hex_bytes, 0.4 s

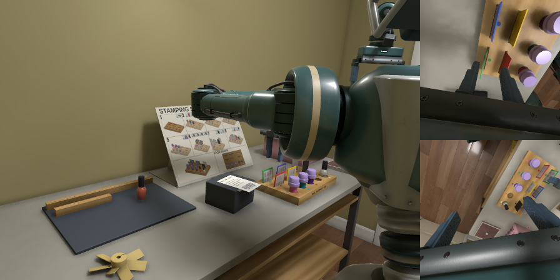R 500 35 891, 0 100 0, -100 0 9, 110. L 245 293 985, 1 100 1, 71 0 -70, 36. Base. Camera 414, 1 24 97, 100 -5 0

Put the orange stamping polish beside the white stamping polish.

8008008008008008000002E15817F0800800800AC3800800800
